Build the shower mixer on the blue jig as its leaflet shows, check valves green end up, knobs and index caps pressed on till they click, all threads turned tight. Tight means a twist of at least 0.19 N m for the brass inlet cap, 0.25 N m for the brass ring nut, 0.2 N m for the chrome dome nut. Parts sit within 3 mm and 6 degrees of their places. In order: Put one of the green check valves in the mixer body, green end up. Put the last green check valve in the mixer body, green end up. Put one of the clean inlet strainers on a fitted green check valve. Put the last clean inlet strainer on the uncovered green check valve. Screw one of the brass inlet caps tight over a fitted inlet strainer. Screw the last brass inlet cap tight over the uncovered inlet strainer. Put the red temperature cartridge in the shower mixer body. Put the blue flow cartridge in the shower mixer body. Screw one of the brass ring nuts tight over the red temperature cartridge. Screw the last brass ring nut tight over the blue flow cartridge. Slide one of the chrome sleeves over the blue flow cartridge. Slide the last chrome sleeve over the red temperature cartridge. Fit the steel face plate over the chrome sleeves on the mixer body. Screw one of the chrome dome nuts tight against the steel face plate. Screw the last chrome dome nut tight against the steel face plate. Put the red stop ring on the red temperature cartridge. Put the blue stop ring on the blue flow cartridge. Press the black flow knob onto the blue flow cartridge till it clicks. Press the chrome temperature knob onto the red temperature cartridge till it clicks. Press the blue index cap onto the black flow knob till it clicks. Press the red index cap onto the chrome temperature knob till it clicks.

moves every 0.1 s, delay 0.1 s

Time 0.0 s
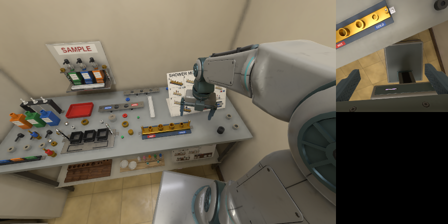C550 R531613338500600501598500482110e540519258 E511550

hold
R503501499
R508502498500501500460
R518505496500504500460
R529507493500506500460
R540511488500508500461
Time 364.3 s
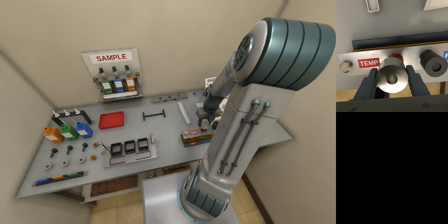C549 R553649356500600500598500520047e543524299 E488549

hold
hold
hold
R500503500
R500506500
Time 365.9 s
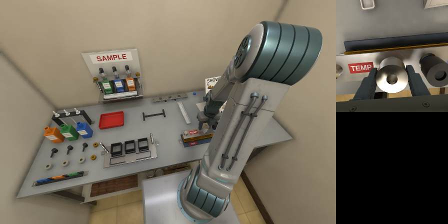C549 R554656356500600500598500521047e546527306 E488549

R500510500
R500511500
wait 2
R500507500
R500504500
R500501500
R500498500
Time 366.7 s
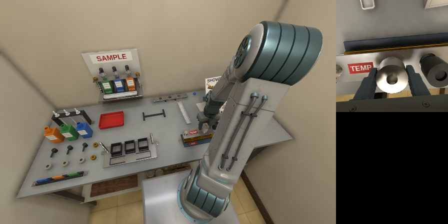C549 R554656356500600501598499521047e546527305 E488549

hold
hold
R500498500500500500512
hold
hold
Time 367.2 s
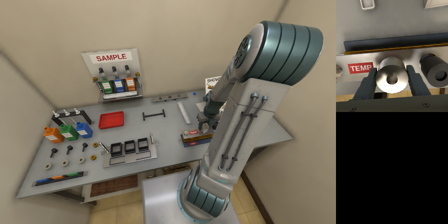C549 R554656356500600501598499521059e546527304 E488549

hold
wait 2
R500494500
R500488500
R499482501
R496479505
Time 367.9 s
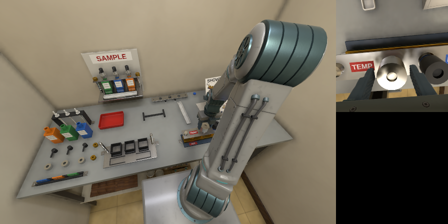C549 R554654356500600501598499521059e545526302 E488549

R492479514499501500500
R487482524499502500500
R482489536500505500500
R479495545500508500479
R480500550501511500500
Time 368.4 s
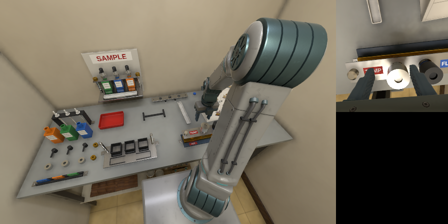C549 R549644366500600500599499517059e542525302 E488549

R483504551502513500500e503516535
R486508551505514500500
R490510551508514500500
R493511550510513500500
R496512548512513499500
